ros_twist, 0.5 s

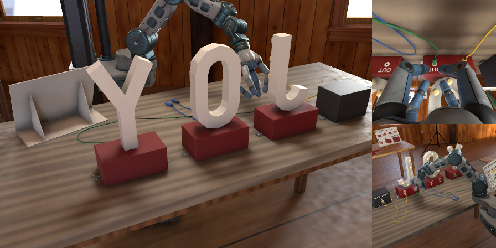R 498 -564 109, 13 -64 -76, 80 -38 46, 41, tips 0 -27 157, 27 0 157, 0 33 159, -30 0 158. Base. Camera 59 -1667 599, 14 87 -47, 98 -17 -3

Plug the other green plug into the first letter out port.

twist: {linear: {x: -0.001, y: 0.007, z: 0.014}, angular: {x: 0.00, y: 0.00, z: 0.00}}
gripper: {position: 0.036}
thumb: {thumb_x: 0.000, thumb_y: 0.000, thumb_z: 0.000}
index: {index_x: 0.000, index_y: 0.000, index_z: 0.000}
middle: {middle_x: 0.000, middle_y: 0.000, middle_z: 0.000}
ring: {ring_x: 0.002, ring_y: 0.000, ring_z: -0.001}
cmd_vel: {linear: {x: 0.000, y: 0.000}, angular: {z: 0.000}}
